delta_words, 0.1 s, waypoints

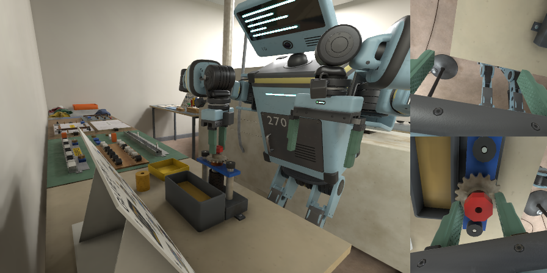R 41 187 620, 0 100 0, 57 0 82, 42. L 242 136 428, -2 100 1, -60 -2 80, 110. Base. Camera 369, 0 24 97, 100 -2 0

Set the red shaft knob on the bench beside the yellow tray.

R up 1 cw 1 L right 0
